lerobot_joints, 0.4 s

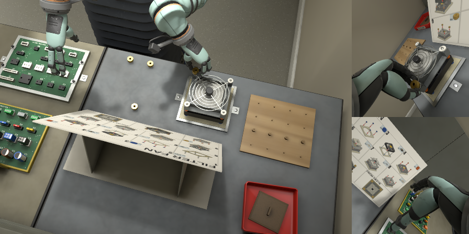R joints 122 25 -119 104 -126 59 -81, 463 14 244, 0 0 -100, 100 0 0, 81, tips 13 -10 103, 18 89 104, 3 90 105. L joints 1 7 -7 123 31 -153 133, 336 312 96, 0 0 -100, -23 -97 0, 16, tips 12 -23 104, 20 -52 106, 5 -51 105. Torso joints 374. Base. Camera 841 386 933, -38 -10 -92, -25 97 0
{"right_j1.pos": 121.6, "right_j2.pos": 25.0, "right_j3.pos": -118.9, "right_j4.pos": 104.0, "right_j5.pos": -125.6, "right_j6.pos": 58.9, "right_j7.pos": -80.8, "right_grip.pos": 100, "right_thumb_x.pos": 12.6, "right_thumb_y.pos": -10.3, "right_thumb_z.pos": 103.3, "right_index_x.pos": 17.8, "right_index_y.pos": 89.0, "right_index_z.pos": 104.3, "right_middle_x.pos": 3.4, "right_middle_y.pos": 89.6, "right_middle_z.pos": 105.3, "left_j1.pos": 1.4, "left_j2.pos": 6.9, "left_j3.pos": -7.5, "left_j4.pos": 123.2, "left_j5.pos": 31.0, "left_j6.pos": -152.9, "left_j7.pos": 132.8, "left_grip.pos": 20, "left_thumb_x.pos": 12.3, "left_thumb_y.pos": -23.0, "left_thumb_z.pos": 104.4, "left_index_x.pos": 20.4, "left_index_y.pos": -51.8, "left_index_z.pos": 105.6, "left_middle_x.pos": 5.3, "left_middle_y.pos": -50.9, "left_middle_z.pos": 105.4, "t1.pos": 374.3, "forward.pos": 0.0, "left.pos": 0.0, "turn_left.pos": 0.0}

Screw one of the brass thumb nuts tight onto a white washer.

{"right_j1.pos": 121.7, "right_j2.pos": 24.9, "right_j3.pos": -118.8, "right_j4.pos": 103.9, "right_j5.pos": -125.5, "right_j6.pos": 59.0, "right_j7.pos": -80.9, "right_grip.pos": 100, "right_thumb_x.pos": 12.6, "right_thumb_y.pos": -10.3, "right_thumb_z.pos": 103.3, "right_index_x.pos": 17.8, "right_index_y.pos": 89.0, "right_index_z.pos": 104.3, "right_middle_x.pos": 3.4, "right_middle_y.pos": 89.6, "right_middle_z.pos": 105.3, "left_j1.pos": -1.3, "left_j2.pos": 21.4, "left_j3.pos": -13.8, "left_j4.pos": 128.0, "left_j5.pos": 37.8, "left_j6.pos": -141.3, "left_j7.pos": 124.8, "left_grip.pos": 0, "left_thumb_x.pos": 13.6, "left_thumb_y.pos": -33.5, "left_thumb_z.pos": 101.5, "left_index_x.pos": 19.3, "left_index_y.pos": -48.0, "left_index_z.pos": 103.6, "left_middle_x.pos": 5.3, "left_middle_y.pos": -48.1, "left_middle_z.pos": 103.3, "t1.pos": 374.4, "forward.pos": -0.1, "left.pos": -0.1, "turn_left.pos": 0.0}
